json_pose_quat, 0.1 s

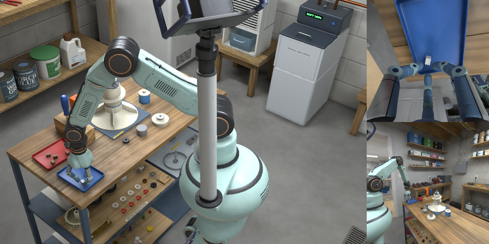R 444 183 825, 0 0 -100, -80 -60 0, 24, tips 0 -20 147, 17 10 147, -18 10 146. Base. Camera -331 1098 2045, 29 -72 -63, -92 -40 3
{"arm": {"position": [0.444, 0.183, 0.825], "rotation": [0.000, -0.895, 0.446, -0.001], "gripper": 0.024, "thumb": [0.000, -0.020, 0.147], "index": [0.017, 0.010, 0.147], "middle": [-0.018, 0.010, 0.146]}, "base": [0.000, 0.000, 0.000]}

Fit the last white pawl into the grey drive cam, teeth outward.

{"arm": {"position": [0.449, 0.182, 0.822], "thumb": [0.000, -0.020, 0.146]}}
